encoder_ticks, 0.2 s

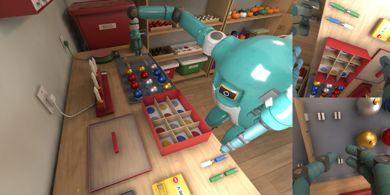R joints 104 107 -73 84 115 -95 -86, 456 -512 114, 0 17 -99, 0 99 17, 14, tips 0 -16 146, 12 15 147, -12 15 147. L joints 39 132 12 118 -36 78 57, 370 252 221, 9 -25 -97, 95 33 1, 126, tips 0 75 145, 12 -74 147, -12 -74 147. Torso joints 383. Base. Camera 654 364 534, -20 -70 -69, -95 30 -4
3232,3266,1223,3003,3351,970,1067,14,0,-16,146,12,15,147,-12,15,147,2490,3550,2187,3385,1640,2930,2701,126,0,75,145,12,-74,147,-12,-74,147,383,0,0,2048

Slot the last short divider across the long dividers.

3206,3252,1220,2890,3338,957,963,14,0,-16,146,12,15,147,-12,15,147,2489,3550,2187,3385,1640,2930,2700,126,0,75,145,12,-74,147,-12,-74,147,383,0,0,2048
